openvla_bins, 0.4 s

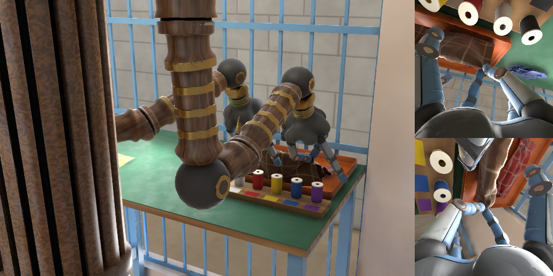R 302 52 1391, 27 68 68, 79 -56 25, 0, tips 0 -10 175, 116 0 177, -1 9 174, -126 0 173. L 141 15 1481, 27 68 69, -79 57 -25, 0, tips 0 9 182, 115 0 177, 0 -9 182, -116 0 177. Base. Camera 618, -2 -94 -33

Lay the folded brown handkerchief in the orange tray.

136 138 144 119 126 132 0 128 128 128 128 128 128 128 128 128 128 128 128 135 139 143 119 128 135 0 128 128 128 128 128 128 128 128 128 128 128 128 128 128 128
